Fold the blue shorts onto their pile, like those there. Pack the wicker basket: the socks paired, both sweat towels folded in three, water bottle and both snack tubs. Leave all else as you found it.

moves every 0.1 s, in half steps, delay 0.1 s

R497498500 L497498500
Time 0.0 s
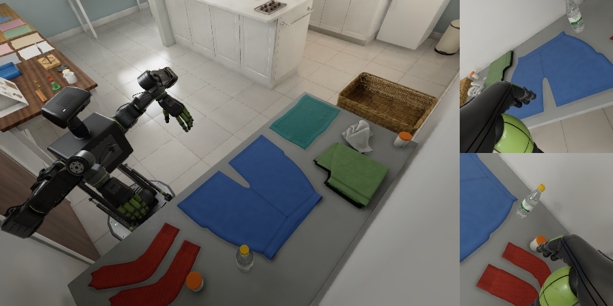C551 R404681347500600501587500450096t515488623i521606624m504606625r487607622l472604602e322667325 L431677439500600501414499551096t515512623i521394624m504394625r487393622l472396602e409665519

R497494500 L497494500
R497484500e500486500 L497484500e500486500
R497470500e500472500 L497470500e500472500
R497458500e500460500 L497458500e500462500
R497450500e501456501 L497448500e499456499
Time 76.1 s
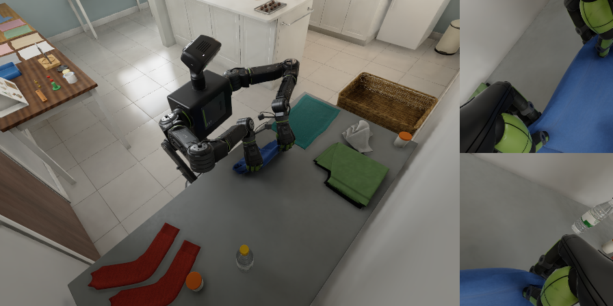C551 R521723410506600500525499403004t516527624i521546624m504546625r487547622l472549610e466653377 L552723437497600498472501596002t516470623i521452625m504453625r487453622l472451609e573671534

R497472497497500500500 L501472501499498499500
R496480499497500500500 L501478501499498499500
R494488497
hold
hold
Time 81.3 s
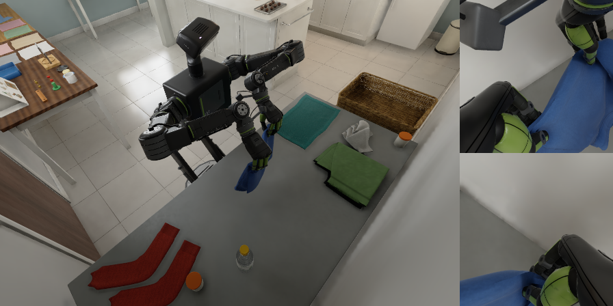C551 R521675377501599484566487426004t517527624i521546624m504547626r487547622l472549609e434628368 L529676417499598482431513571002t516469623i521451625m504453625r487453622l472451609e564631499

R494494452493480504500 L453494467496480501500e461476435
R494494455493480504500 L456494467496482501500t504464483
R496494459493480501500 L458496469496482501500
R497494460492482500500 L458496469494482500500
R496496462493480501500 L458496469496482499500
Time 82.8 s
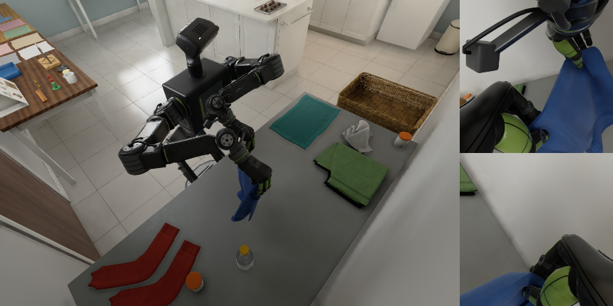C551 R520675354507596474590483460004t517527624i521546624m504547626r487547622l472549609e419637364 L506675393507597475409517538002t517468623i522449626m504453625r487453622l472451609e536626466

hold
hold
hold
hold
hold
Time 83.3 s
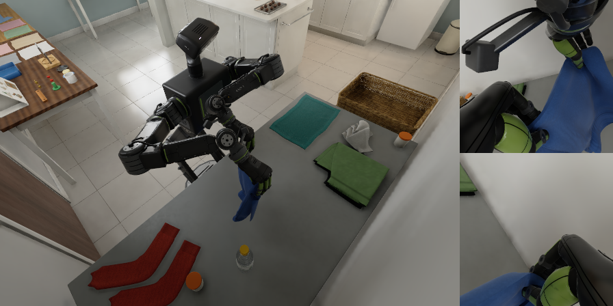C551 R520675354507596474590483460004t517527624i521546624m504547626r487547622l472549609e418637364 L505675393507596475409517538002t517468623i522449626m504453625r487453622l472451609e536626466

hold
hold
hold
hold
hold
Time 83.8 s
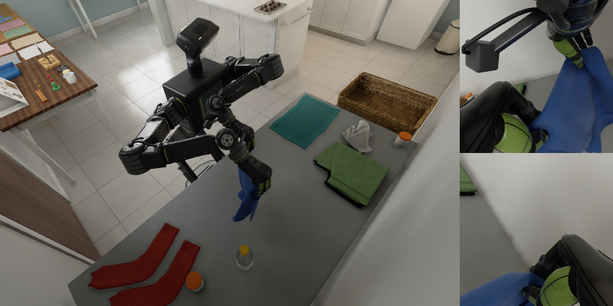C551 R520675354507596474590483460004t517527624i521546624m504547626r487547622l472549609e418637364 L505675393507597475409517538002t517468623i522449626m504453625r487453622l472451609e536626466

hold
hold
hold
hold
hold
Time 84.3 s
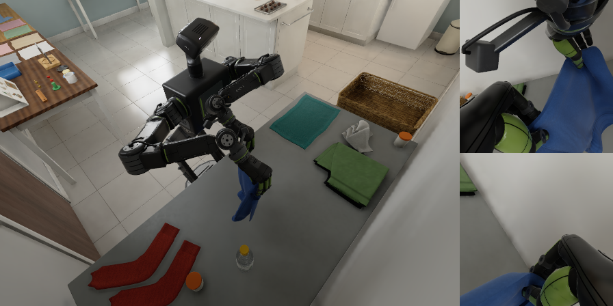C551 R520675354507596474590483460004t517527624i521546624m504547626r487547622l472549609e418637364 L505675393507596475409517538002t517468623i522449626m504453625r487453622l472451609e536626466

hold
hold
hold
hold
B503502506
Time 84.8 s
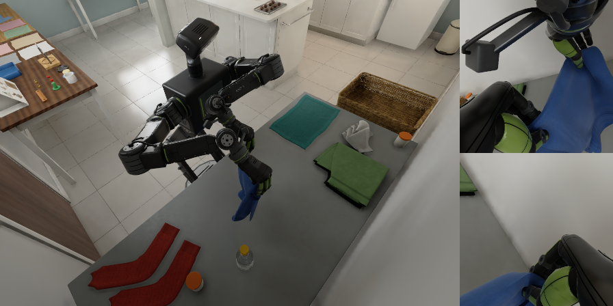C551 R520675354507596474590483460004t517527624i521546624m504547626r487547622l472549609e418637364 L505675393507597475409517538002t517468623i522449626m504453625r487453622l472451609e536626466

B510507519
B518513534
B526518548
B532523560
B536526568
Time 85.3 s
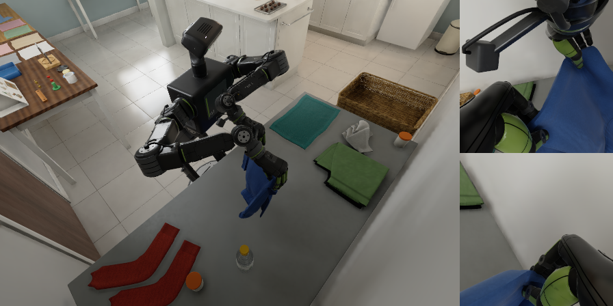C551 R544675362510596475594483470004t518527624i521546624m504547626r487547622l472549609e449637360 L525675399511596476405517527002t517468623i522449626m504453625r487453622l472451609e552626478

B537528572
B537528572
B535527569
B532524562
B527519552
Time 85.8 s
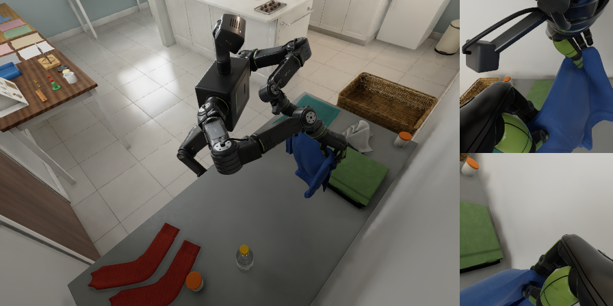C551 R599675391515596478599483496004t518527624i521546624m504547626r487547622l472549609e505637364 L572676422516597479401517502002t517468623i522449626m504453625r487453622l472451609e575626504

R494492497499500499500 B521514540
B513509524
B505504509
hold
hold
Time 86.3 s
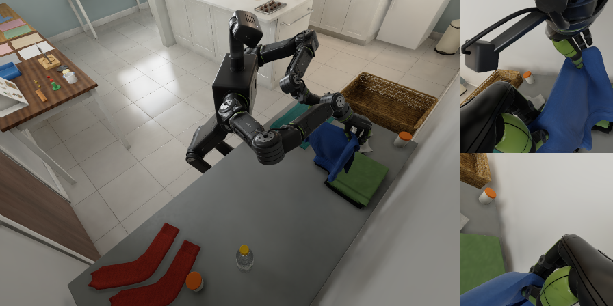C551 R617675407517596480598484506004t518527624i521546624m504547626r487547622l472549609e522637368 L587676435518597481402517492002t517468623i522449626m504453625r487453622l472451609e580626513

R500494497
hold
Li496526486
hold
hold
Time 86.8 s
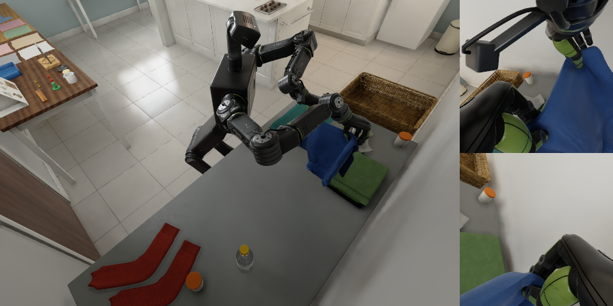C551 R617675406517596480598484506004t518527624i521546624m504547626r487547622l472549609e523637368 L587676434518597481402517492002t517468623i522449626m504453625r487453622l472451609e580626513

hold
hold
R497498503500500500500 L499498504500500500500
R500498503 L500498503
hold
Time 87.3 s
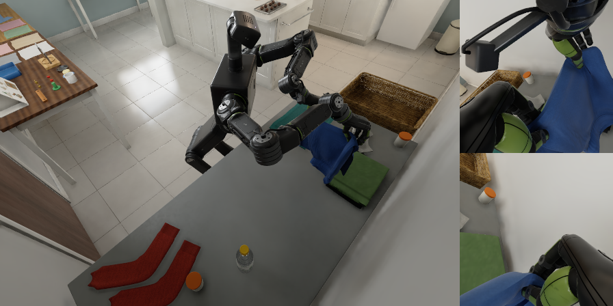C551 R616675406517596480598484506004t518527624i521546624m504547626r487547622l472549609e522637368 L586676434518597481402517492002t517468623i522450626m504453625r487453622l472451609e580626513

hold
hold
hold
hold
hold
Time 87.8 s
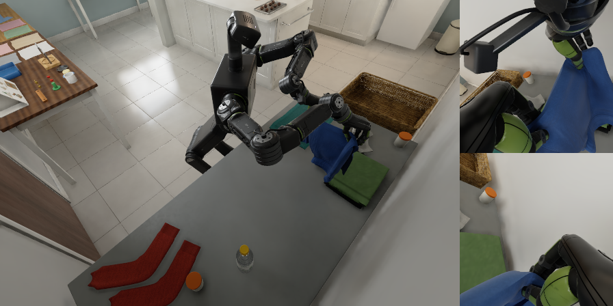C551 R617676406517597480599484506004t518527624i521546624m504547626r487547622l472549609e523637368 L587676434518597481402517492002t517468623i522450626m504453625r487453622l472451609e580627513

hold
hold
hold
hold
hold
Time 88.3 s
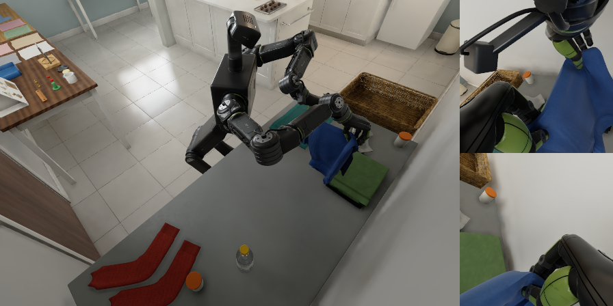C551 R617676406517597480599484506004t518527624i521546624m504547626r487547622l472549609e523637368 L587676434518597481402517492002t517468623i522450626m504453625r487453622l472451609e580627513

hold
hold
hold
hold
hold
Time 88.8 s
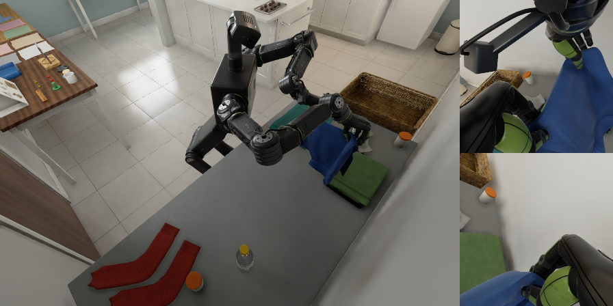C551 R617676406517597480599484506004t518527624i521546624m504547626r487547622l472549609e523637368 L587676434518597481402517492002t517468623i522450626m504453625r487453622l472451609e580627513

hold
hold
hold
hold
hold
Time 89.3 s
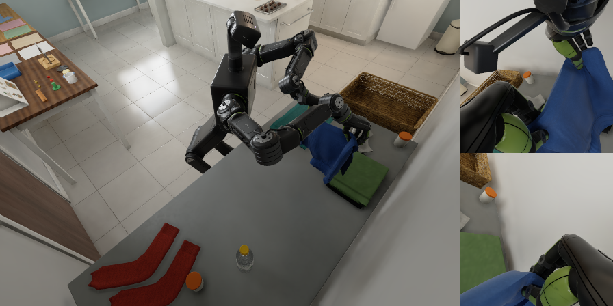C551 R617676406517597480599484506004t518527624i521546624m504547626r487547622l472549609e523637368 L587676434518597481402517492002t517468623i522450626m504453625r487453622l472451609e580627513

hold
hold
hold
hold
hold
